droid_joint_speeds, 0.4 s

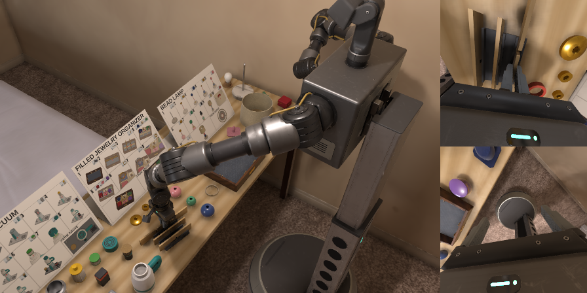R joints 75 39 -125 134 -64 -38 -144, 280 -268 181, 0 0 -100, -58 -81 0, 110. L joints 65 44 -124 64 -36 3 20, 473 477 40, 1 0 -100, 99 -14 1, 6. Torso joints 932. Base. Camera -267 1065 1410, 43 -56 -71, -78 -62 1

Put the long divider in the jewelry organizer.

[0.00, 0.00, 0.00, 0.00, 0.00, 0.00, 0.00, 0.00, 0.08, 0.06, 0.01, 0.13, -0.06, -0.05, 0.01, 1.00, 0.000, 0.000, 0.000, 0.000]
